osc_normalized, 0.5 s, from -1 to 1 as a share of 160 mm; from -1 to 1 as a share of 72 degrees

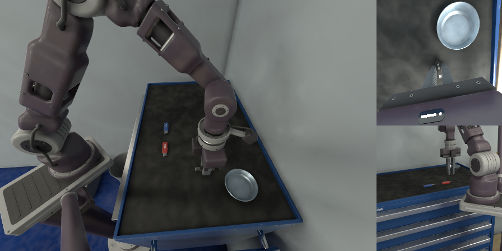R 359 -318 14, 0 1 -100, -70 -71 0, 17. Camera 170 -408 426, 51 44 -74, 65 -76 0

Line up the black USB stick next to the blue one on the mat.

[0.050, 0.139, 0.181, -0.002, -0.002, 0.156, 1.00]
